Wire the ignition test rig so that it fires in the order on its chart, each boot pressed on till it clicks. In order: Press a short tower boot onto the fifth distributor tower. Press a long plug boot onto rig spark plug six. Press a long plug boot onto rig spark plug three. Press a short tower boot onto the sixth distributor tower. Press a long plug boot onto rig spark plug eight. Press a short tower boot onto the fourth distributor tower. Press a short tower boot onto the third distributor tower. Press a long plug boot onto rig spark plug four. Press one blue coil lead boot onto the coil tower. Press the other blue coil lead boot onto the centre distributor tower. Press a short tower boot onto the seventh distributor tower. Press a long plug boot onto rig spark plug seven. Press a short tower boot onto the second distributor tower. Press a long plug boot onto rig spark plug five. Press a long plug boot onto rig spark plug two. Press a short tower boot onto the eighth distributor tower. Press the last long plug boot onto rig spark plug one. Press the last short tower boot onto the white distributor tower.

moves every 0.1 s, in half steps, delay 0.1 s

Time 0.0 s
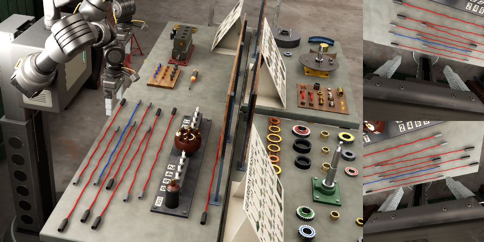C533 R455731617500600500482500402110e434638561 L455718691500600500482500402110e456624753

hold
R500496500 L500496500
R500486500e500486500 L500486500e500486500
R500472500e500472500 L500472500e500472500
R500458500e500460500 L500460500e500460500
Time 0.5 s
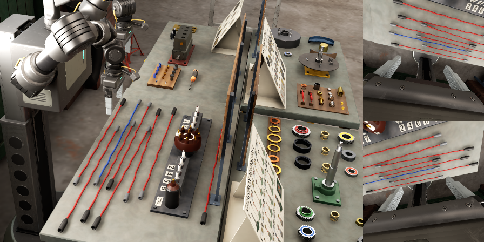C533 R455729616500600500482500402110e433637561 L455716691500600500482500402110e456623753

R498450500e496454500 L498450502e496456504
R498446500e494452499 L498446500e495454505
R500450502e496454500 L500450500e498454502
R500456500e500456500 L500456500e500456500
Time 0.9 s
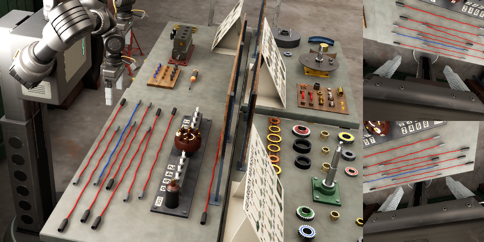C533 R455718617500600500482500402110e432628560 L455706691500600500482500402110e455614754

R500458500e502456500 L500456500e500456500
R500456500e502456500 L500456500e500456500
R500456500e502456500 L500456500e500456500
R500458500e502456500 L500458500e500456498
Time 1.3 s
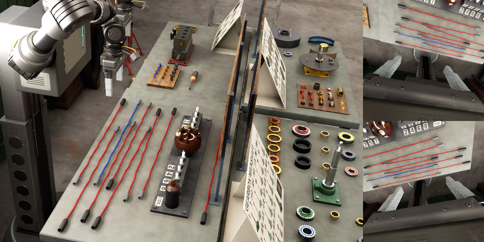C533 R455710617500600500482500402110e432619560 L455697691500600500482500402110e455605754

R500456500e500456500 L500456500e500456500
R500458500e500456500 L500458500e502456500
R500456500e500456500 L500456500e502456500
R500456500e500456500 L500456500e500456500
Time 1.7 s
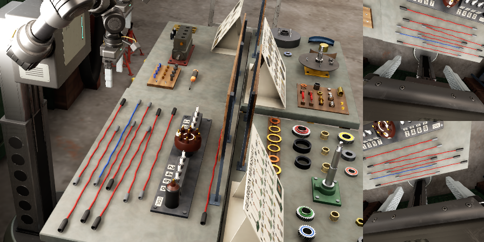C533 R455701616500600500482500402110e432610560 L455689691500600500482500402110e455596754

R500458500e502458500 L500458500e502456498
R498470500e510462501 L498470500e507460495
R498484500e508478501 L500484500e507474495
R500496500
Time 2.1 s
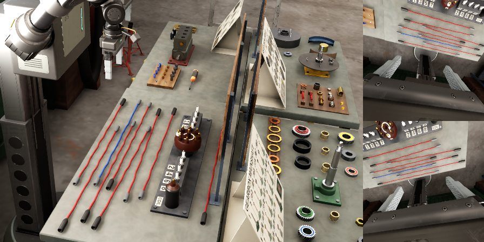C533 R455694617500600500482500402110e433602561 L455681691500600500482500402110e455588753

hold
hold
hold
hold
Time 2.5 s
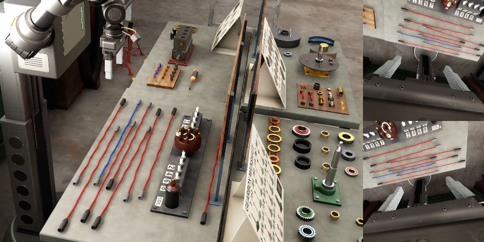C533 R455694616500600500482500402110e434601561 L455681691500600500482500402110e456586753

B506500500
B520500501
B535500501
L514504498 B544500501
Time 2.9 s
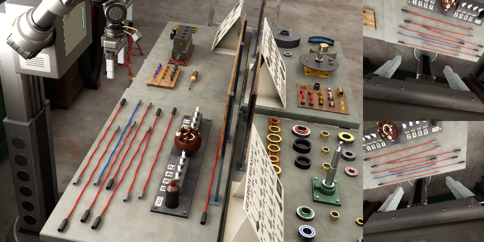C533 R458693616501600500482500402110e437601560 L458681691501600500482500402110e459586752

B542500501
B533500502
B516500501
hold
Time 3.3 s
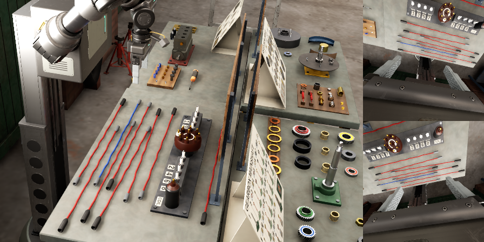C533 R479694612499600500482500402110e454601557 L479682687499600500482500402110e476586749

hold
hold
hold
hold
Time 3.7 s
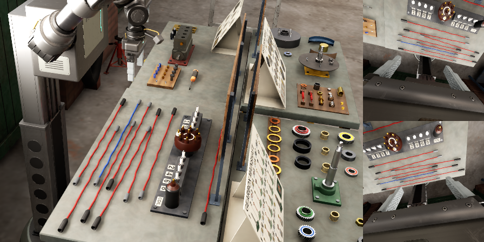C533 R473693614501600500482500402110e455601557 L473680688501600500482500402110e476586749

hold
hold
hold
hold
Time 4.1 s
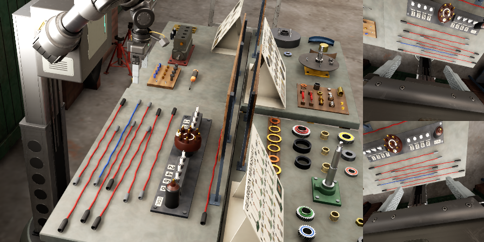C533 R478694613499600500482500402110e455601557 L478682687499600500482500402110e477587749

hold
R518528480500514500460 L529532507500486500460
R543556461500532502460 L563564511502468502460
R552568452500556504460 L577580513504444504460
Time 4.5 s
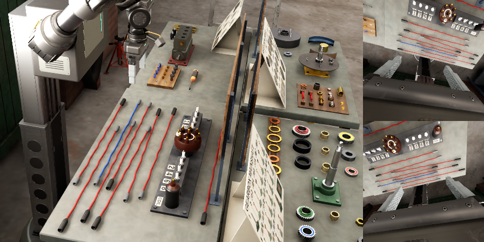C533 R477696611501600500476500403110e456602556 L478685689500600500488500401102e478587749

R546560455499574506460e527544479 L567570512504424502460e554540486
R533552462500584504460e521542478 L553562514502414502460e545536491
R522546466500586502460e517540478 L541554515502412500460
R522542470500586502465e513540475 L539552515502412502500
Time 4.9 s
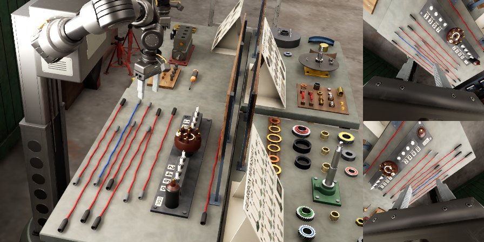C533 R486709602497600501431498427056e462612551 L492699691496600502539503408044e490596746

R528544469502586504500e509542475 L545552513502412502500
R534548466502586504500e507544471 L551554512500412504500
R534548466504586504500e503544470 L553556510500412504500
R530546467504586502500 L549554510500412504500
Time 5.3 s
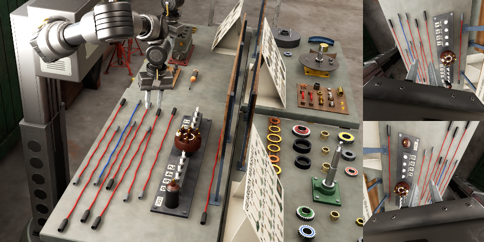C533 R492718596495600504402496479028e464621546 L500710694493600499585505448026e498605747

R526544469504586500500 L543552511498412504500e539564529
R526544469502588500500 L543552513498412502500e542576541
R528544469504586500500 L545552513498412502500e534568538
R530546467504584500500 L547554514496414502500e523556529
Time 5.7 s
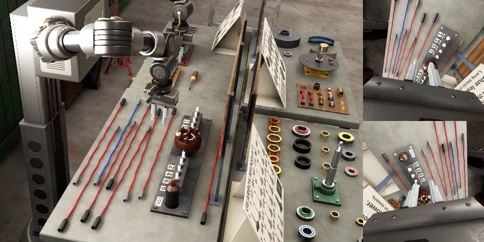C533 R497727589498600509408494539028e464630540 L510721696492600494599508507026e506617753

R530546465504586498500 L547554512496412502500
R530546467504586498500 L545554509496412502500
R528544467504586496500 L545552509496412502500e518568532
R528544467504586496500 L545552511496414500500e517568530
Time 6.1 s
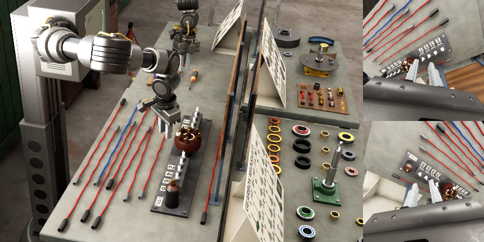C533 R504737582504599512446492584028e463639534 L519732698496599488577510563026e511629758

R528544467502586496500 L547554515496414500500
R530544469502586496500e503534492 L549554514494412497500
R530546467502586496500e506532497 L547554512494412497500
R530546467502586496500 L545552509496412498500
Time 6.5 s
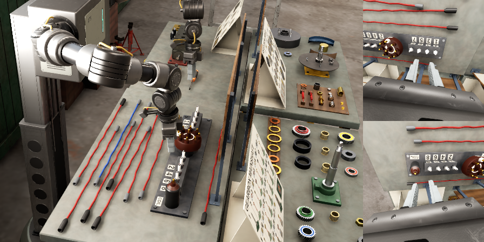C533 R510746576513599509503491600028e462647531 L529743701505599485527513595026e514642763

R530546465501586494500 L545554511496412496500
R530544467501586494500 L547552512496414496500
R528544467501588494500 L547552512496412496500e515544476
R530542471498586496500 L545548509498412496500e516538466
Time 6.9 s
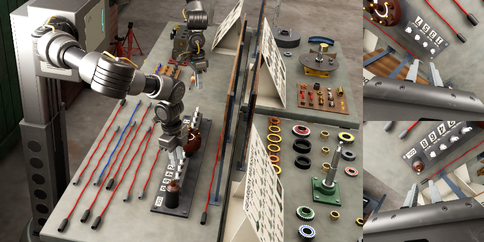C533 R515755569519598500560489579028e465655532 L538754703515598489467516593026e516652762

R529540473496584496500 L543546509499412494500e514536463
R531540477496586496500 L544544505499414494500
R539542480498582496500e542532541 L546544501501418494500
R561554481498564496500 L563556493500434496500
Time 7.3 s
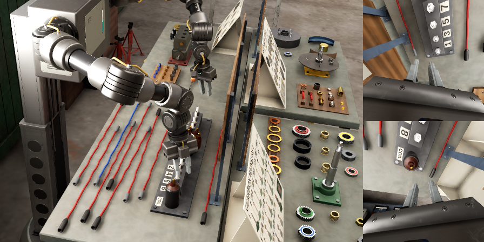C533 R522764564518598487594487532028e471662537 L547763705522598500420518557026e519660755

R577572481498542498500 L580574489500456498500
R574590486498522500500 L576590487500478498500
R561596491 L560594489
R539584494 L539584492
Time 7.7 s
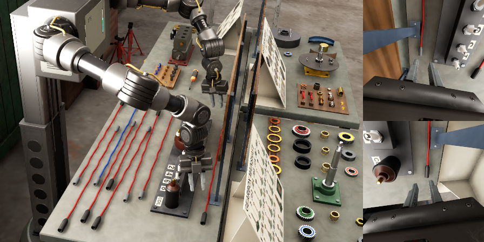C533 R536779560514597482599487505028e481673548 L562779702522597507407519533026e522673742

R521560496 L523560497e493558475
R508530497 L508532499e495538489
hold
R500500500
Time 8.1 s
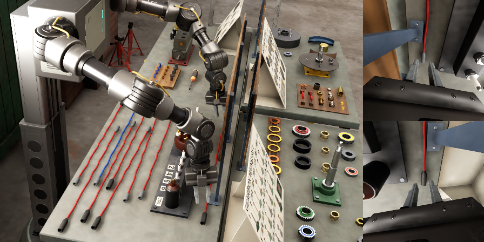C533 R540790559514597482599487506028e484684556 L566790702522597507408519533026e521684736

hold
hold
R500500500
R500504500500498500507 L502502500500500500503
R504520496500496500500 L504520502
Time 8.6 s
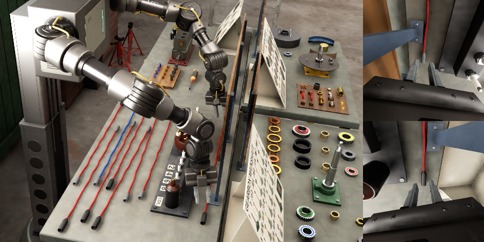C533 R540790559515597482599486506028e484684556 L566790702523597507408519533026e520685736

R507540495500494500500 L507542505
R509550493500494500500 L509552505
R509550495500494498500 L511550505
R509542493 L510542503
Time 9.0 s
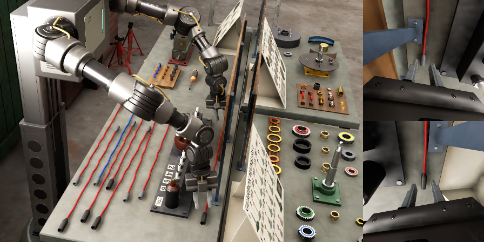C533 R541796559515597482599487509035e485689559 L567796703523597507408519533029e519690734

R505536495 L508534503500500500500
R503526494500500500500 L504526502
R502518496 L504518502
L502510500
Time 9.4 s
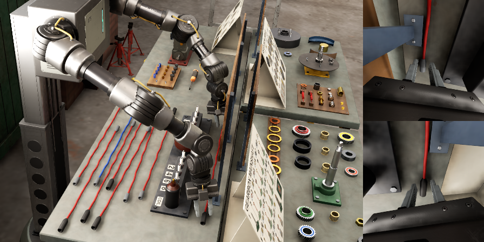C533 R542804557516597483598486511035e485696563 L569804703522597507408519533029e517697729

R500504500
L500500500
R500500500500500500465 L500500500500500500471
hold
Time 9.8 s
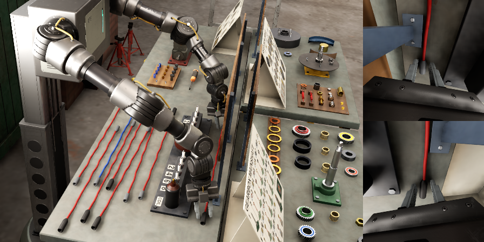C533 R543805557516597483598486511035e485697565 L569805703522597507408519533029e517698729

R500500500
hold
hold
hold
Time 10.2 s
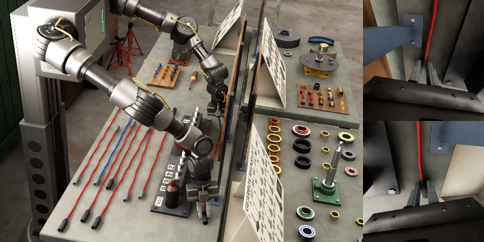C533 R543805557516597483598486511018e485698565 L569805703522597507408519533015e517698728

hold
hold
R490460501 L488460503
R477418505 L475420503
R463386510 L463386506e522404571
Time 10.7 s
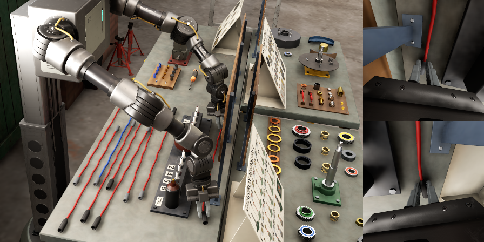C533 R542804557516597483598486511017e484696563 L568803703522597507408519533015e518696730

R446380516 L447380506e517402562
R438376517 L437376507
R432380516504504498500 L431382506496498502500
R425390517515512492500 L427390506486496502500
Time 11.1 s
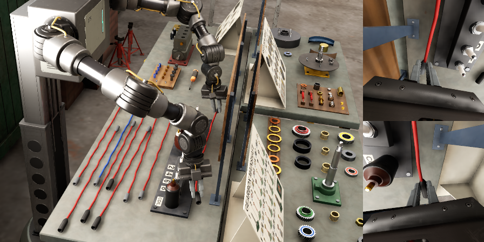C533 R533780560516597482598485511017e479677547 L559780704523597506408520533015e521677744

R421400521524520485500 L421400503473492503500
R423416521533526478500 L420418499461490504500
R431436522539530472500 L424438495455488505500e456484620
R443460522544532471500 L437460491451488504500e448506617
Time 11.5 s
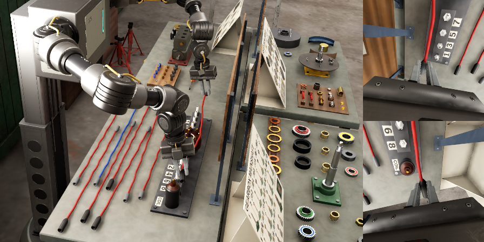C533 R518760563525597493597475496017e462666529 L544760705522597492406524525015e517666764

R455476521544534471500 L447476486449486504500e441522606
R461490520544534471500 L454490483451486504500e440540596
R468494518544534471500 L458494481451486502500
R466498518544534469500 L458498481449488502500
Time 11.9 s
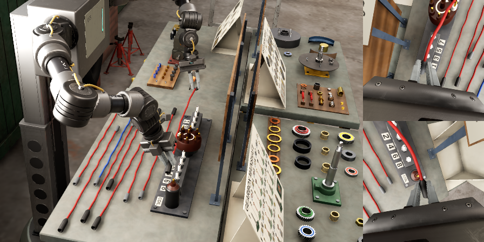C533 R508754567545589512586462465017e439669516 L533754702522590463404527508015e506669785

R468496518542532469500 L458496481449488502500
R467498520542532469500 L460496479449486502500
R471498521544534469500 L464498478449486502500
R477502525542534469500 L475502469451486502500
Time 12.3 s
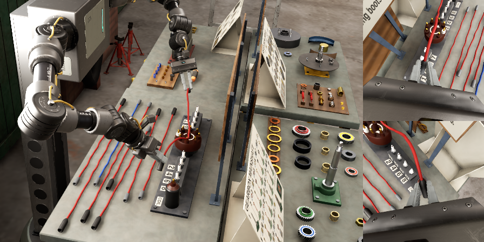C533 R501754571565572523566461436017e418677511 L525754698525574437404525490015e493680799

R484508532542534469500 L487506458451486502500
R495514544542534469500 L503510440451486502500e490570485
R504522555542534469500e544624541 L517514423450486500500e505584460
R511528562542534469500 L526518412450486500500e513596441
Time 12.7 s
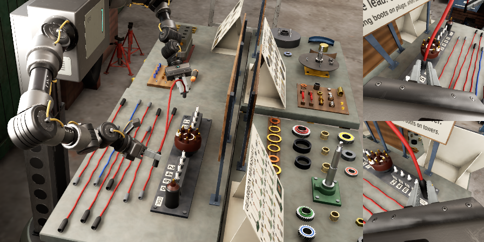C533 R498755578584550523541472413017e414689513 L521755690531551419405517474015e486692801

R515530564540536470500 L533520405451486502500
R522532571537534472500e527662600 L537522394455488503500
R534532570531528475500e506646605 L541522386464488502500
R558530555518518484500e510602586 L543524386478492499500
